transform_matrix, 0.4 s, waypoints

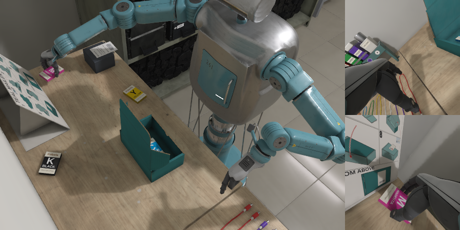R 619 -561 67, 11 0 -99, 25 -97 3, 55, tips 15 11 125, 21 81 125, 4 82 125. L 390 381 174, 0 0 -100, -100 0 0, 62, tips 15 6 125, 15 -99 125, 6 -44 74. Base. Camera 919 648 1169, -42 -48 -77, -79 61 5
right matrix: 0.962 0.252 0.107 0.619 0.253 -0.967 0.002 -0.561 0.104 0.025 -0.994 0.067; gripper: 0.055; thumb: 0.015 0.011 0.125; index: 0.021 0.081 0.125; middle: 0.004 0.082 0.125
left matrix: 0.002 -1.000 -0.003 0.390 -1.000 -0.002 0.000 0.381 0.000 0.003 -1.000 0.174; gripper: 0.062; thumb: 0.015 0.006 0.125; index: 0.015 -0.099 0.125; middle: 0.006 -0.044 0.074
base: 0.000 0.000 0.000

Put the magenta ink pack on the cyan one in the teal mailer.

right matrix: 0.935 0.339 0.108 0.604 0.340 -0.940 0.009 -0.513 0.105 0.028 -0.994 0.130; gripper: 0.041; thumb: 0.016 0.022 0.124; index: 0.021 0.073 0.125; middle: 0.004 0.078 0.124
left matrix: 0.002 -1.000 -0.002 0.390 -1.000 -0.002 0.001 0.382 -0.001 0.002 -1.000 0.174; thumb: 0.016 0.005 0.125
